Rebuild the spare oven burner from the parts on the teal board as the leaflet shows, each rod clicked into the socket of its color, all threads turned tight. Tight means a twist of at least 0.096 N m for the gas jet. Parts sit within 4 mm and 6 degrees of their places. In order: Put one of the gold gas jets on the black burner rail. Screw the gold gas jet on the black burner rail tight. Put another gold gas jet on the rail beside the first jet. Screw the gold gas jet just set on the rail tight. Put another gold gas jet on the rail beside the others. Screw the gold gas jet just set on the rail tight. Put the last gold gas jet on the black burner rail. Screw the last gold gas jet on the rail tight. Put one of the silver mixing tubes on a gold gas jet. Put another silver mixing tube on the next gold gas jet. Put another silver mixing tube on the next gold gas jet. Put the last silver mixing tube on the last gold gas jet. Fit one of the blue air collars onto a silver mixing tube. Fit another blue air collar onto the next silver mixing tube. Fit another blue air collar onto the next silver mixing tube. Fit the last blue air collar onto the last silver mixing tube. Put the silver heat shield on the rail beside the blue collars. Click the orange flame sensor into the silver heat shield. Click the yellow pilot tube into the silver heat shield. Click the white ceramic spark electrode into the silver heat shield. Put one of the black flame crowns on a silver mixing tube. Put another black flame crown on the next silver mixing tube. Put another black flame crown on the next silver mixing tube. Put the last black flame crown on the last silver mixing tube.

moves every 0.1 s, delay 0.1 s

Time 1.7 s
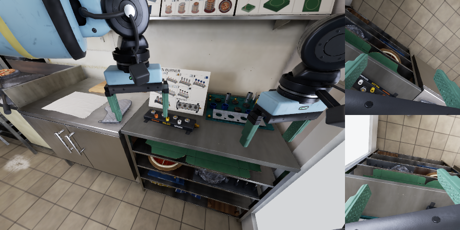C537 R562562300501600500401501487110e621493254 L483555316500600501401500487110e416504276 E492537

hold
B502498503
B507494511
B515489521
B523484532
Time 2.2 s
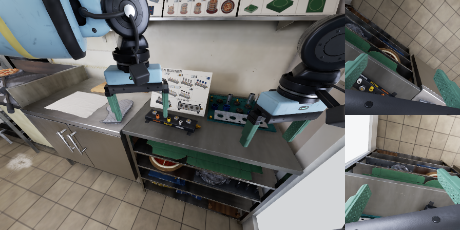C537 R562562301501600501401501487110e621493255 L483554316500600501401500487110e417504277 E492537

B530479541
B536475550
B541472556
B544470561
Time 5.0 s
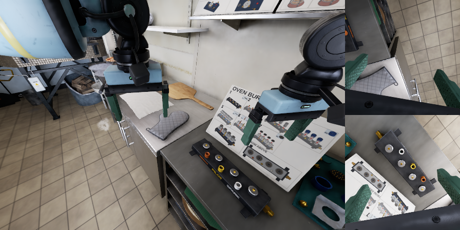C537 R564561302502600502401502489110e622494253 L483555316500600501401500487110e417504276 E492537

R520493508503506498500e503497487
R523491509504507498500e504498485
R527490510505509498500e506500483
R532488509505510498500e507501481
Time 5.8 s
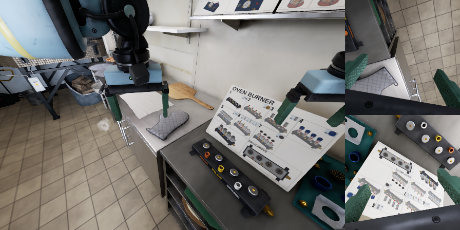C537 R592552308509599514402506520110e628495236 L483555316500600500401500487110e417504276 E492537

R550488498505515498500e510508474
R553490495505516499500e510511474
R554492492504516499500e510513474
R555495488503516500500
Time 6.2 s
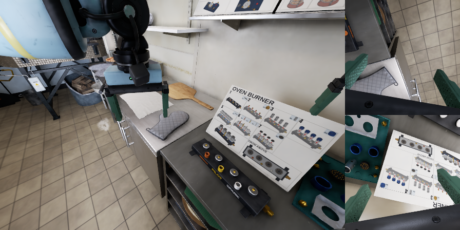C537 R614547307514597518410505543110e633500225 L483555316500600500401500487110e416505276 E492537

R554499485502516501500
R554503482502516501500e509518477
R552507479501516501500e510521478
R548511478500515502500e509523480
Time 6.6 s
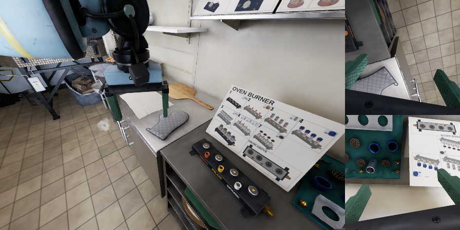C537 R637548299515597518422500563110e637509214 L483555316500600501401500487110e416504276 E492537

R545514477499515503500e509523482
R541518476499514503500e508524485
R537520477498513503500e507524486
R533524477497512504500e507524490
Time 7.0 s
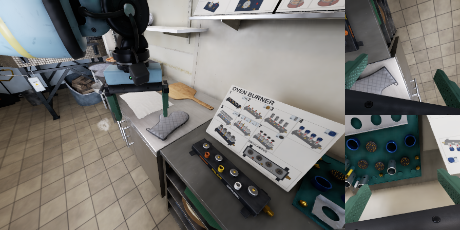C537 R655556289513598514437497578110e641519207 L483555315500600500401500487110e416504276 E492537

R529524479497511504500e506523491
R525525481497510504500e506523492
R521525483497508504500e505522495
R517524484497507503500e504520496
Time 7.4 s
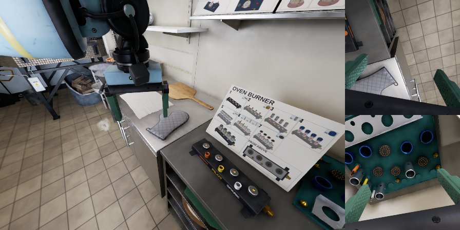C537 R667567280507599508450497586110e643530203 L483554316500600501401500487110e416504276 E492537

R513524486496506503500e504519498
R511521488496506503500e503516498
R510519490497505503500e503515500
R507517492497504503500e502514500
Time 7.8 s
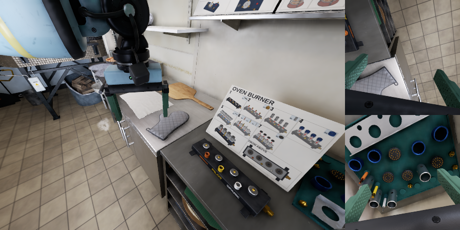C537 R672577275503600503458499591110e645537203 L483555316500600500401500487110e416504276 E492537

R505514494498503502500e502511501
R504511495498502501500e501508500
R503508496499501501500e501505500
R501505498499501501500e500504500
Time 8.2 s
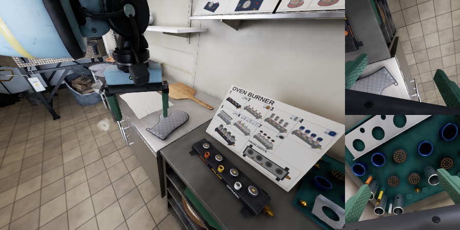C537 R674582273500600500461500592110e645541203 L483555316500600501401500487110e416504276 E492537

hold
R500501500
hold
hold
